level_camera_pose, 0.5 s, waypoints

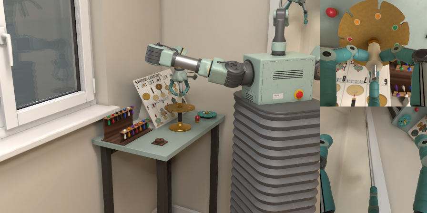R 647 114 1975, -10 91 41, -84 -30 46, 142, tips 0 -82 147, 71 41 147, -71 41 147. L 100 542 2061, 0 100 0, 9 0 -100, 21, tips 0 19 131, 16 -8 131, -16 -8 131. Base. Camera 729, 0 28 96, 100 2 0
R662528744490591541416470546142t500500500i500500500m500500500 L525635765500600500509500400021t500500500i500500500m500500500 B500500500

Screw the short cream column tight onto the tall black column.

L525636765500600500588500452028t500503500i503498500m497499500
